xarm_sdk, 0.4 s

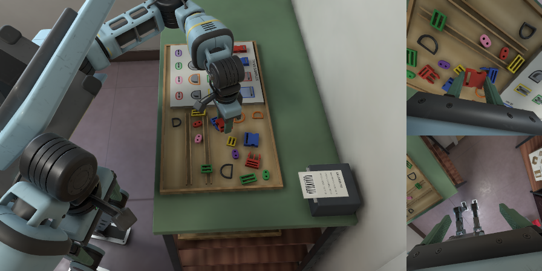R 396 -173 310, 0 0 -100, 0 -100 0, 110. L 513 280 69, 0 0 -100, -60 80 0, 42. Base. Camera 641 -337 907, -17 55 -82, 96 27 -2
right.set_servo_cartesian([396.0, -173.2, 310.1, -180.0, 0.0, 0.0])
right.set_gripper_position(850)
left.set_servo_cartesian([512.9, 279.5, 69.3, -179.8, -0.2, -143.0])
left.set_gripper_position(327)
base.move(0.0, 0.0, 0.0)

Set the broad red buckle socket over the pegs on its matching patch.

right.set_servo_cartesian([396.0, -173.1, 311.0, -180.0, 0.0, 0.0])
left.set_servo_cartesian([519.0, 389.9, 74.4, -180.2, -0.2, -114.3])
left.set_gripper_position(252)
